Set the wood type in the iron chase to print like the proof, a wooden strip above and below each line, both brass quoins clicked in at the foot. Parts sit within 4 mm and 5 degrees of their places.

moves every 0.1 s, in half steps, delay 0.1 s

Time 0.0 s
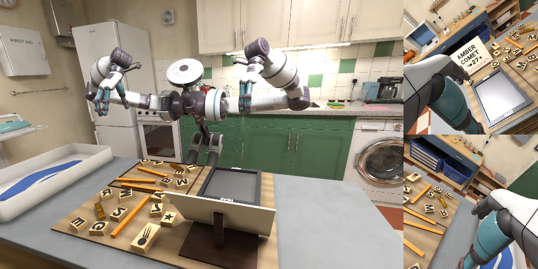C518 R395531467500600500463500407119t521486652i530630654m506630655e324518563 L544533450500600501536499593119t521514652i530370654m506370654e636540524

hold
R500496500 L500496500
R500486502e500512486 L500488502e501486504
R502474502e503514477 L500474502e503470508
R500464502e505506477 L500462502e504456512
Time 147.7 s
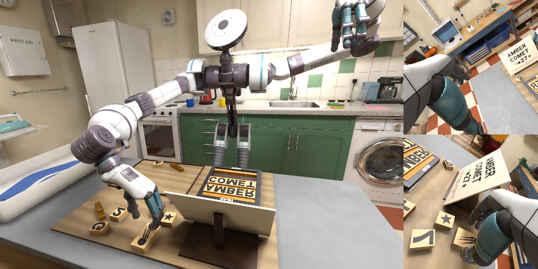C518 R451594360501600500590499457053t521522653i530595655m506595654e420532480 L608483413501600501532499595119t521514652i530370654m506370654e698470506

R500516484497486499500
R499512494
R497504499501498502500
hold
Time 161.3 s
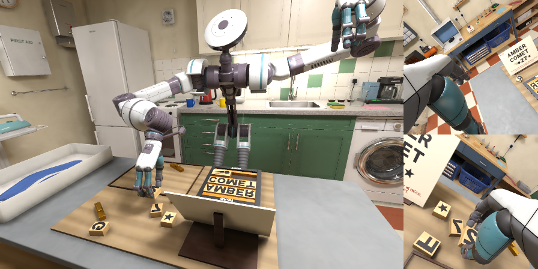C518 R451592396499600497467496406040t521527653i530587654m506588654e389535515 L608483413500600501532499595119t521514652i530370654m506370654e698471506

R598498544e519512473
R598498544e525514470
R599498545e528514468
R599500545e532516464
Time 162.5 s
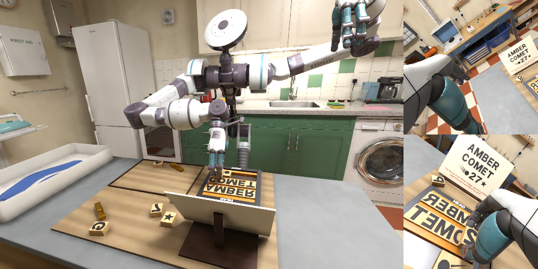C518 R512592423499600496468496405040t521527653i530587654m506588654e411546492 L608483413501600501532499595119t521514652i530370654m506370654e698471506

R577506535e560522464
R560508528e547516474
R538510518
R521512509500498500500
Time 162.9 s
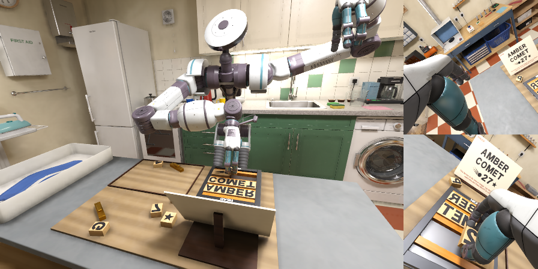C518 R527594430499600496468496405040t521527653i530587654m506588654e424551484 L609483413501600501532499595119t521514652i530370654m506370654e698471506

R509508504
hold
Rt502518497i499488498
hold
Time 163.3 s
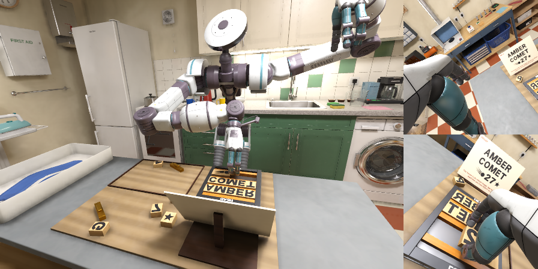C518 R529595431499600496469496405040t521527653i530587654m506588654e426552484 L608483413501600501532499595119t521514652i530370654m506370654e698471506

hold
R499504498503502498500
R498508497505504497500
R498518497503504498500
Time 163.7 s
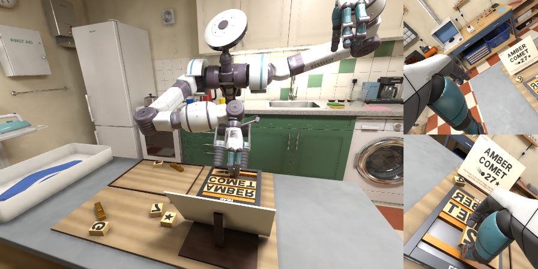C518 R529596431500600498468498405040t521527653i530587655m506588654e426553484 L608483413500600501532499595119t521514652i530370654m506370654e698471506

R499526498t502514497i500491498m500495499
R498524501t500505499i500497499m500498499
R497514504t500499500i500501500m500501500
R497508504
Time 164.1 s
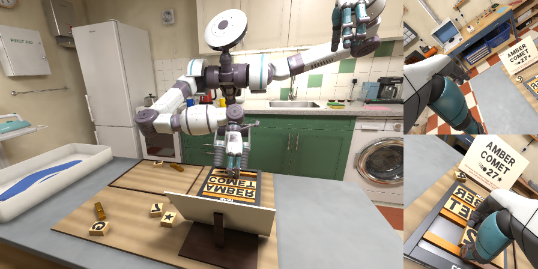C518 R529600431500600499467499406041t521526653i530587655m506588654e426555485 L608483413500600501532499595119t521514652i530370654m506370654e698471506

Ri500501500m500501500
R498502501t500499500i500501500m500501500
Rt500497500i500503500m500503500
Rt500495500i500506500m500505500
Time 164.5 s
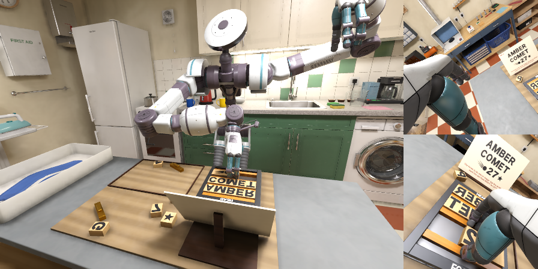C518 R528601431500600498467499406044t522525653i530590655m506590654e426556486 L608483413500600501532499595119t521514652i530370654m506370654e698471506

Ri500504500m500503500
Rt499497500m500503500
Rt499500500
Rt500502500m500503501
R499498498
R500492500m500503501
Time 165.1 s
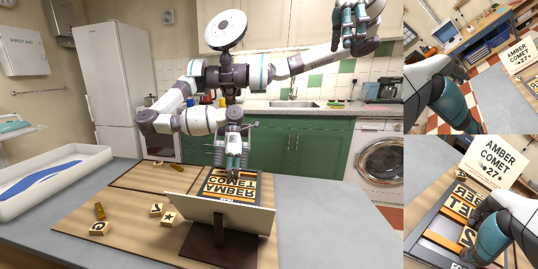C518 R528601431500600498467498406051t521521653i530593655m506592654e426556486 L608483413500600501532499595119t521514652i530370654m506370654e698471506

R500484500m500503501
R500476500t500499500m500502500e500484491
R494472497500498500500i500501500e493478492
R485470490500494500500m500500499
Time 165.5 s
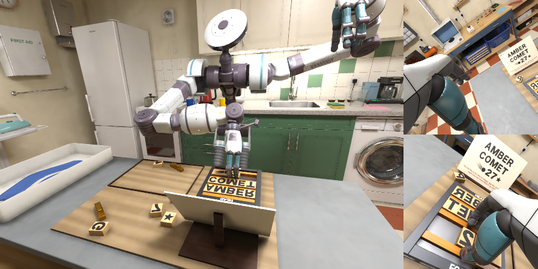C518 R528598431500600498467498406052t521522653i530594655m506595655e425554485 L608483413500600501532499595119t521514652i530370654m506370654e698471506

R464476477500490500500
R444482465500488500500
R422488452500488500500e434466537
R410490445500488500500e430462544
